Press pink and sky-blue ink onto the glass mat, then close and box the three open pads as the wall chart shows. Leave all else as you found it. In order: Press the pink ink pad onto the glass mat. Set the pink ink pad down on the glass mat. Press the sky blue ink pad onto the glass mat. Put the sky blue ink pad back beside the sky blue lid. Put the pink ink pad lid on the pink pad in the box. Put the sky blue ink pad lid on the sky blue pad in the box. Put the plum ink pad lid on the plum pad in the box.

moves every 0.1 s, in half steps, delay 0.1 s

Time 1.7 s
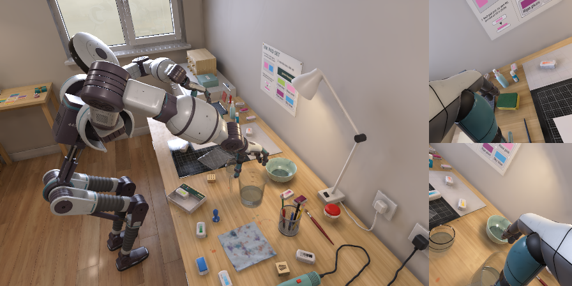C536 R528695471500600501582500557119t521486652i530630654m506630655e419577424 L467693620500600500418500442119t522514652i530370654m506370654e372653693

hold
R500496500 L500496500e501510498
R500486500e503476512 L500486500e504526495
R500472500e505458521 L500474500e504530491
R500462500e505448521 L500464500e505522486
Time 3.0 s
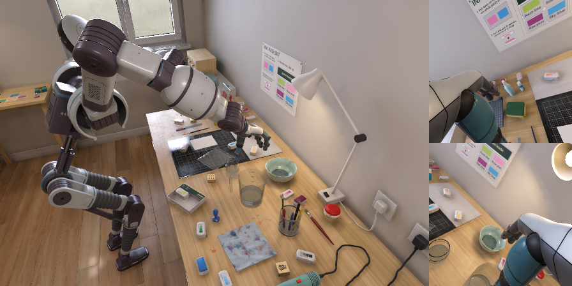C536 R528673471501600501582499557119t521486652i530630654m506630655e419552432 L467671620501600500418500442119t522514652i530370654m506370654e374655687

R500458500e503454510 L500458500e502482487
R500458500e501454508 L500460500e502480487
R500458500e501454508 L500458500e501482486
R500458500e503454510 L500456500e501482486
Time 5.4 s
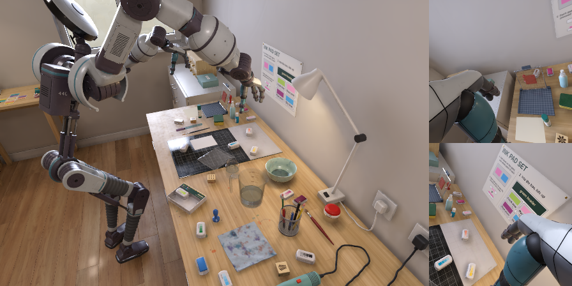C536 R535653545500600501562500578119t521486652i530630654m506630655e442526479 L434651670500600499438499421119t522514652i530370654m506370654e333650696

B510517569
B509516562
B508513552
B506510541
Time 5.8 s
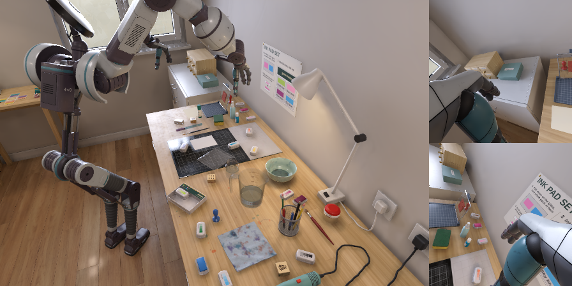C536 R527653596500600500545500589119t521486652i530630654m506630655e449526514 L403651698500600499455499411119t522514652i530370654m506370654e298651703

B504506528
B502503513
hold
hold
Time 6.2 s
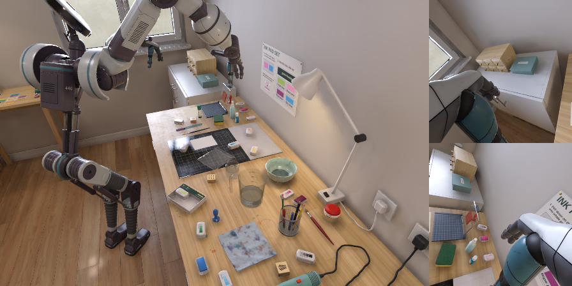C536 R522653612500600500539500592119t521486652i530630654m506630655e450526529 L391651706501600499462499408119t522514652i530370654m506370654e282651704

hold
hold
hold
hold
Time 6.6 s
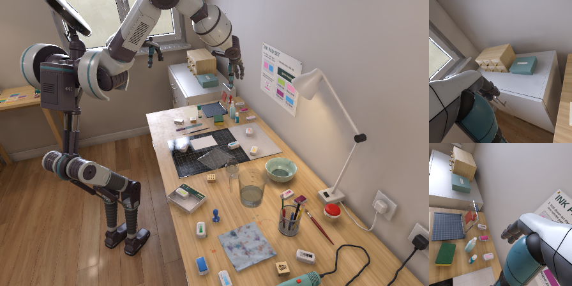C536 R522653611500600501539499592119t521486652i530630654m506630655e450526528 L392651705500600499461500408119t522514652i530370654m506370654e283650704

Li501500500
Li502500500m501500500
Li503500500m502500500
Lm503500500
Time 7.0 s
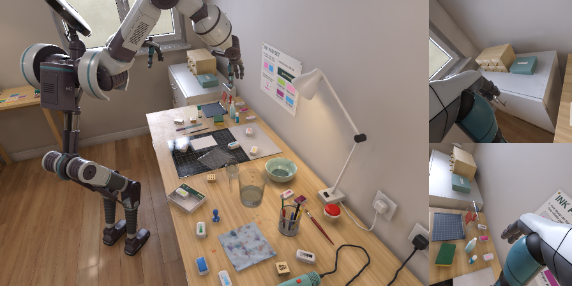C536 R522653611500600501539499592119t521486652i530630654m506630655e450526528 L392651706500600499461499408119t522514652i531371654m506370654e282650704

hold
Li501500500
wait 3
Ri501500500
Ri502500500m501500500
Ri503500500m502500500
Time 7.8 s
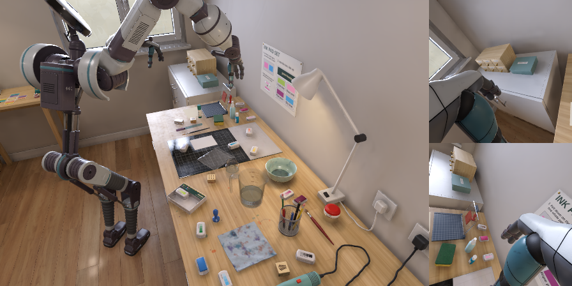C536 R522653612500600501539499592119t521486652i530630654m506630655e450526528 L392651706500600499461499408119t522514652i534371654m509370654e282650704

Rm503500500
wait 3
Ri501500500
hold
hold
R499502502502498501500
R497502500503494502500
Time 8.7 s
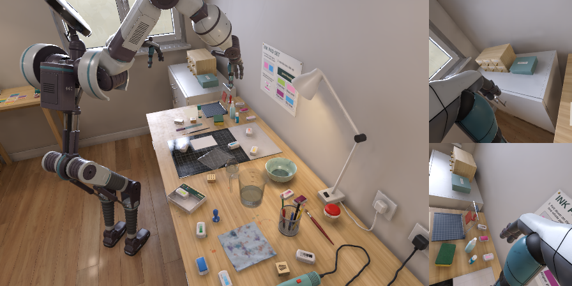C536 R522653612500600501539499592119t521486652i534629654m509630655e450526528 L392651706500600499461499408119t522514652i534371654m509370654e282650704

R497502500505492504500e511520471
R496504502504492505500e517528463
R493506503505490506500
R492506504506486505500e521540454
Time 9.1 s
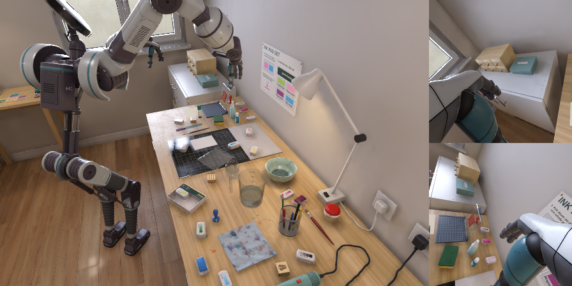C536 R521653612497600503534498594119t521486652i534629654m509630655e453530522 L392651706500600499461499408119t522514652i534371654m509370654e282651704

R491508506506484505500e525548449
R491510506505484506500e527556448
R491512506505484506500e530564448
R493516507505482506500e532572449
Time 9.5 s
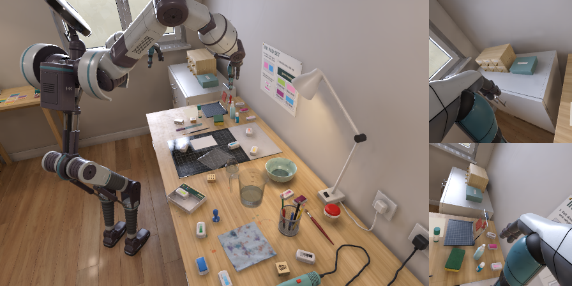C536 R519655613493599507524495597119t521486652i534629654m509630655e458540512 L392651706500600499461500408119t522514652i534371654m509370654e282650704

R493516510506480505500e533576455
R492518511505480504500e532582459
R494520515502480501500e533588465
R494522518500480500500e534592473
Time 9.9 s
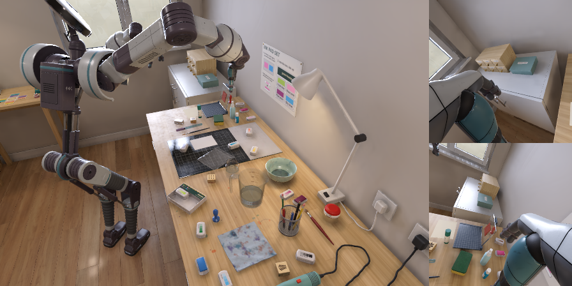C536 R517658615488599509510492599119t521486652i534629654m509630655e465556502 L392651706500600499461500408119t522514652i534371654m509370654e282650704

R499522522500482500500e534590480
R500522524498484499500e533590489
R502522528498484496500e531588498
R505520531498486496500e529586504 L500502500
